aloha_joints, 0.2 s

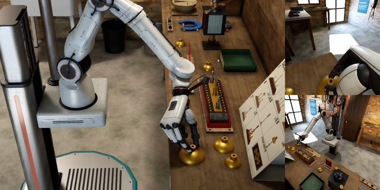R joints 18 19 118 -83 64 157, 524 -353 51, 41 -40 -82, -70 -72 0, 8, tips 21 43 176, 22 82 178, 9 62 98, -14 57 87, -30 57 78. Torso joints 440. Base. Camera 325 -1452 1040, 1 82 -57, 100 -2 -1
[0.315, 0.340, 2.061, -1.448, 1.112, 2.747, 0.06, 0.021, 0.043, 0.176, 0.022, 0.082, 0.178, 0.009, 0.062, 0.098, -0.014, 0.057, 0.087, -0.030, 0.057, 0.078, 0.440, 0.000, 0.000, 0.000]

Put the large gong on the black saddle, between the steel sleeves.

[0.310, 0.300, 2.059, -1.429, 1.131, 2.692, 0.00, 0.023, 0.052, 0.174, 0.024, 0.073, 0.175, 0.009, 0.062, 0.094, -0.014, 0.058, 0.083, -0.030, 0.058, 0.075, 0.440, 0.000, 0.000, 0.000]
